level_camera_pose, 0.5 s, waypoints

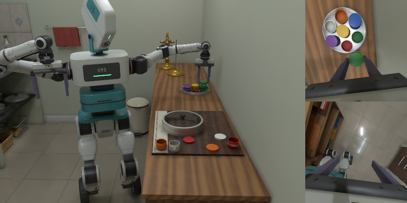R -502 467 1237, 0 100 0, -96 0 -26, 128. L 364 611 1863, -1 100 -1, 100 1 -5, 58. Base. Camera 1491, 0 38 92, 100 1 0
R375617559500600500404500474128 L591653716499600499600501495058 B500500500

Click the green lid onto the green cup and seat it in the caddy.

L596656738500600500600500509048
